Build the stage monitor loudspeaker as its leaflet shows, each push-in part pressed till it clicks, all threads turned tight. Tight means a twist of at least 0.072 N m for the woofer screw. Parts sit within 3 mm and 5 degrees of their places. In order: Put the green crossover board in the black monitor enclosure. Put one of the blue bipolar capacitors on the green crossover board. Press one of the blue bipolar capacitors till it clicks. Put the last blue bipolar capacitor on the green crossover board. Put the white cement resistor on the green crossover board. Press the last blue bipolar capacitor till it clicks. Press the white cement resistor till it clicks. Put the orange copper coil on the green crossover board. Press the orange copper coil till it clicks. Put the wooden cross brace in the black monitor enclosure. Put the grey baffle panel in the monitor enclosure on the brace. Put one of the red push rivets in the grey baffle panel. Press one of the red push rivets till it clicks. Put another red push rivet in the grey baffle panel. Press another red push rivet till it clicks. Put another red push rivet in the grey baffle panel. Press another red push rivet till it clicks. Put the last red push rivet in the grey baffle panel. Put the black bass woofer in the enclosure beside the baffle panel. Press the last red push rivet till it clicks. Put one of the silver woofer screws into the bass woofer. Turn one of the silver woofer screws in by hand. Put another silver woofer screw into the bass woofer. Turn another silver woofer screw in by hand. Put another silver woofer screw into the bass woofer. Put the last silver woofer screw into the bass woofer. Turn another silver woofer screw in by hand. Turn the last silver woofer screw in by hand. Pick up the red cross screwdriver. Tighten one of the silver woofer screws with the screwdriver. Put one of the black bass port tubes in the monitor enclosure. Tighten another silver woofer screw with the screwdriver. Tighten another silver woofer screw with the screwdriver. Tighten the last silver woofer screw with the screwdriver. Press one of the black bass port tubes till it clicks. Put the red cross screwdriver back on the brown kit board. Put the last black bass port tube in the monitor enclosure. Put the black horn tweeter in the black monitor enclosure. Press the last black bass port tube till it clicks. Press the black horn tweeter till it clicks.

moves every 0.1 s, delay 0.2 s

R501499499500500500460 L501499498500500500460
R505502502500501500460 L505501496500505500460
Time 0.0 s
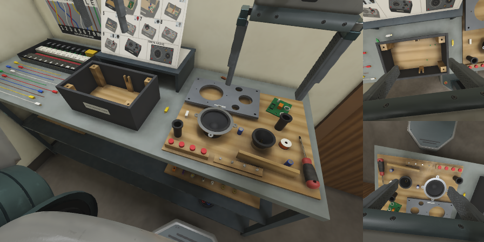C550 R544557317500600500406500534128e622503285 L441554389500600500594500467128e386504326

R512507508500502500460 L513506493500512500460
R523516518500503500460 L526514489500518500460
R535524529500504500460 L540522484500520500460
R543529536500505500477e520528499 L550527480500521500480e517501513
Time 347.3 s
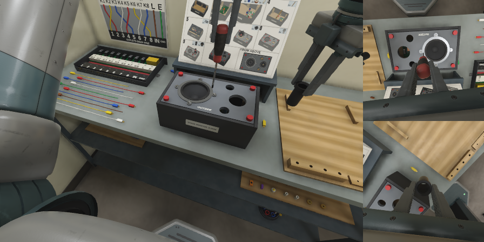C550 R587576342500600500519500402040e632499271 L528552364500600500403500523028e446507350

L437499521500476500500e449501492
L442502520500477500500e455506494
L459510514500477501500e468508496
L477516506500474501500e482507499
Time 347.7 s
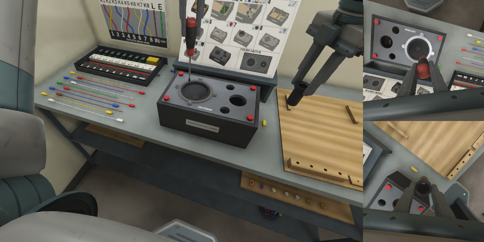C550 R587576342500600500520500402040e633499271 L505551371501600500400501490028e428504347

L492514501500463501500e494501499
L499507499500450500500e499494497
L501500498500441500500e502488494
L500499498500437500500
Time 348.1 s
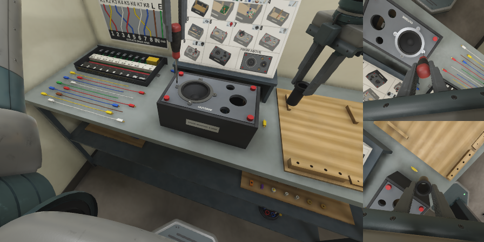C550 R587576342500600500519500402040e633499271 L497556374500600500411500454028e419506345

L500498499500436500500e503486493
L500499499500436500500
L500498499500436500500e504484492
L500499498500436500500
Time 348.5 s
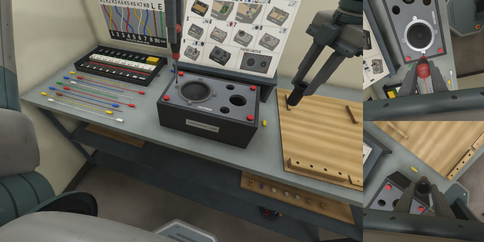C550 R587576342500600500520500402040e633499271 L497556374500600500467500405028e418501343

L500498499500437500500
L500499499500438500500
L500499499500438500500
L500499499500437500500
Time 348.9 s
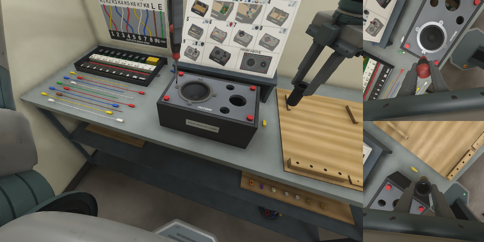C550 R587576342500600500519500402040e633499271 L497556374500600500543500410028e419496340

L500498498500436500500e506484490
L500498498500436500500
L500498498500436500500e509481488
L500499499500436500500
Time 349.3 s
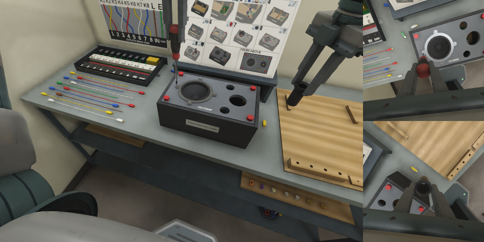C550 R587576342500600500519500402040e633499271 L497556374500600500594500465028e420492337

L499499499500436500500e510481487
L500499499500436500500
L500498499501437500500
L500498499501438500500
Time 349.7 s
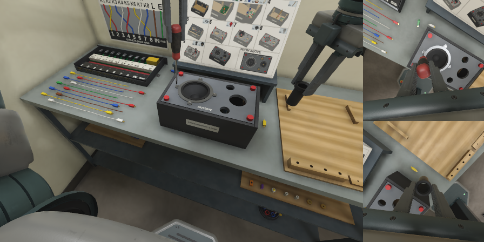C550 R587576342500600500519500402040e633499271 L497556374500600499591500541028e422485333

L499499499500439500500e507492495
L499499499500440500500e506495497
L499499499500454500500
L499499499500474500500
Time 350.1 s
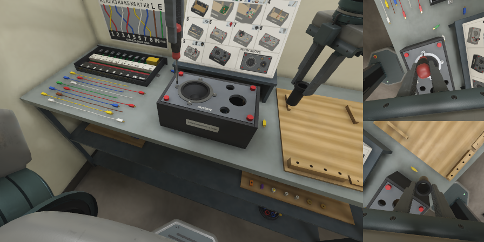C550 R587576343500600500520500402040e633499271 L497556374500600500538500593028e425479328

hold
hold
hold
hold
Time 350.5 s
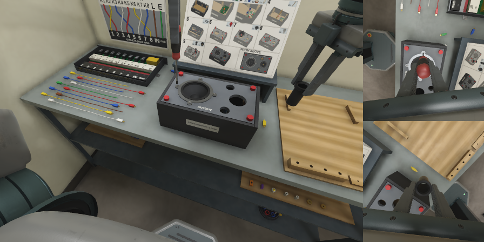C550 R587576342500600500520500402040e633499271 L497556374500600500507500600028e426478327

hold
L501499499
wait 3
L500500499
L500502499e500508507
L500505499e498511510
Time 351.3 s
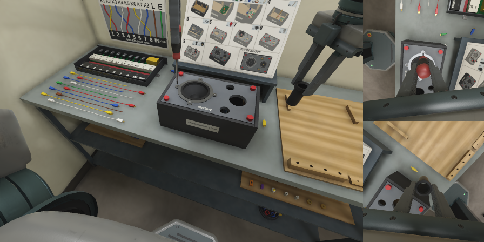C550 R587576342500600500519500402040e633499271 L497556374500600500507500600028e426478327

L500507499500503500500e495516514
L499506499500521500500e491525521
L500502499500542500500
L499502500500557500500
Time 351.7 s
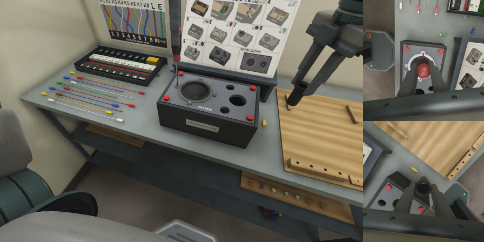C550 R587576343500600500519500402040e633499271 L497558374500600500509500600028e425481330

L500502500499562500500
L500502500500563500500e496522515
L500502499500564500500
L499502499500564499500e497519512
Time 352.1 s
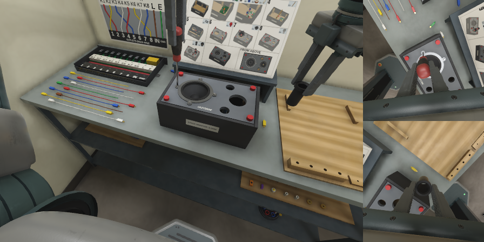C550 R587576343500600500519500402040e633499271 L497558375500600500568500573028e421490336

L499502499500564500500
L499501499500563500500e499515510
L500501498500562500500e501511508
L500501498500562500500
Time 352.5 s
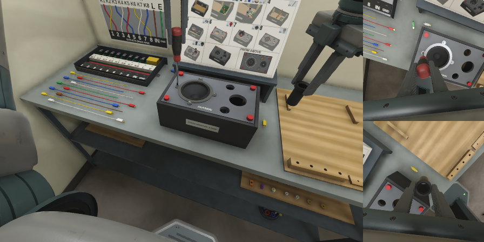C550 R587576343500600500520500402040e633499271 L497558374500600500600500504028e419496340

L500501498500563500500e501514508
L499501498500564500500
L499501499500564500500e500516509
L499501499500564500500
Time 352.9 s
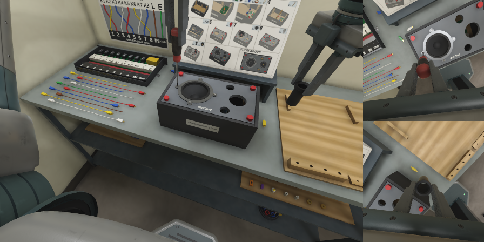C550 R587576343500600500519500402040e633499271 L497558374500600500576500435028e419500342

L499501499500564500500e501515509
L499501499500564500500
L499501499500564500500
L499500499500563500500e501515507
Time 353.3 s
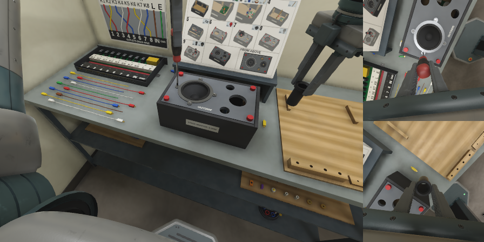C550 R587576343500600500519500402040e633499271 L497558374500600500518500402028e419505345

L499500499500563499500
L499500499500564499500e501513506
L499500499500564500500
L499500499500564500500
